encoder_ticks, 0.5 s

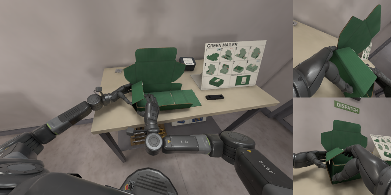R joints 56 12 -97 113 -39 -85 124, 427 126 954, 66 57 -48, 70 -25 66, 85, tips 17 -4 125, 21 96 126, 4 97 125, -12 98 122, -27 95 107. L joints 19 56 -30 101 133 -20 -2, 497 191 946, 12 -97 -23, -99 -10 -10, 96, tips 15 25 116, 21 -122 115, 4 -120 117, -12 -118 115, -28 -111 97. Torso joints 293. Base. Head 13 45. Camera 90 21 1384, 66 16 -73, 23 -97 -1
2682,2183,940,3332,1599,1079,3458,85,17,-4,125,21,96,126,4,97,125,-12,98,122,-27,95,107,2263,2683,1701,3198,3564,1816,2030,96,15,25,116,21,-122,115,4,-120,117,-12,-118,115,-28,-111,97,293,0,0,2048,2197,2558

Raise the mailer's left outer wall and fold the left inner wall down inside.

2683,2167,946,3320,1593,1041,3426,80,19,-6,124,21,100,126,4,99,125,-12,100,121,-27,100,105,2260,2683,1700,3203,3563,1825,2032,96,15,24,116,22,-119,116,4,-119,118,-12,-119,115,-28,-112,97,293,0,0,2048,2197,2558
